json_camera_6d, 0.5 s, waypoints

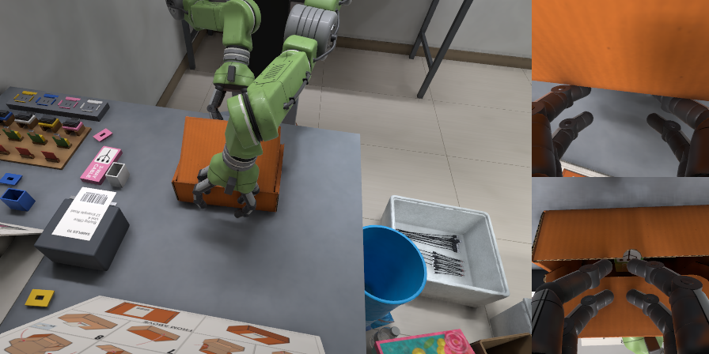R -85 -114 757, -10 99 11, 99 11 -5, 14, tips 19 -15 146, 18 15 147, -18 14 146, -18 -15 146. L -92 52 684, -29 57 77, 95 28 15, 60, tips 18 38 147, 18 -38 146, -18 -38 147, -18 38 146. Base. Camera 634, 3 -62 -79
{"right": {"position": [-0.085, -0.114, 0.757], "rotation": [0.063, -0.108, 0.992, 0.993, 0.111, -0.051], "gripper": 0.014, "thumb": [0.019, -0.015, 0.146], "index": [0.018, 0.015, 0.147], "middle": [-0.018, 0.014, 0.146], "ring": [-0.018, -0.015, 0.146]}, "left": {"position": [-0.092, 0.052, 0.684], "rotation": [0.128, -0.775, 0.619, 0.949, 0.277, 0.151], "gripper": 0.060, "thumb": [0.018, 0.038, 0.147], "index": [0.018, -0.038, 0.146], "middle": [-0.018, -0.038, 0.147], "ring": [-0.018, 0.038, 0.146]}, "base": [0.000, 0.000, 0.000]}

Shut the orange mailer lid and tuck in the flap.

{"right": {"position": [-0.084, -0.119, 0.766], "rotation": [0.064, -0.111, 0.992, 0.992, 0.111, -0.051], "gripper": 0.014, "thumb": [0.019, -0.015, 0.147], "index": [0.018, 0.015, 0.146], "middle": [-0.018, 0.017, 0.147], "ring": [-0.018, -0.016, 0.146]}, "left": {"position": [-0.092, 0.051, 0.686], "rotation": [0.129, -0.776, 0.617, 0.948, 0.278, 0.152], "gripper": 0.060, "thumb": [0.018, 0.037, 0.146], "index": [0.018, -0.039, 0.146], "middle": [-0.018, -0.038, 0.147], "ring": [-0.018, 0.038, 0.146]}, "base": [0.000, 0.000, 0.000]}
